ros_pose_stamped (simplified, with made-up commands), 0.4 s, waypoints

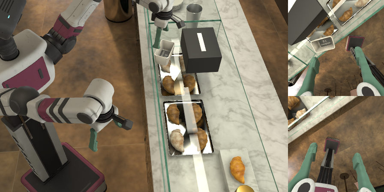R 527 10 1331, 0 0 -100, 0 -100 0, 100. L 339 517 1289, -6 0 -100, 35 -94 -2, 100. Camera 968 -319 2220, -40 47 -79, 75 66 0
right_pose: {position: {x: 0.5267, y: 0.0095, z: 1.3311}, orientation: {x: 1.000, y: 0.000, z: 0.000, w: 0.000}}
right_gripper: {position: 0.1000}
left_pose: {position: {x: 0.3392, y: 0.5166, z: 1.2891}, orientation: {x: -0.984, y: -0.177, z: 0.029, w: 0.006}}
left_gripper: {position: 0.0996}

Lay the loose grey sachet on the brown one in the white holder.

right_pose: {position: {x: 0.5272, y: 0.0096, z: 1.3308}, orientation: {x: 1.000, y: 0.001, z: 0.000, w: 0.000}}
left_pose: {position: {x: 0.3401, y: 0.5153, z: 1.2911}, orientation: {x: -0.984, y: -0.177, z: 0.029, w: 0.002}}
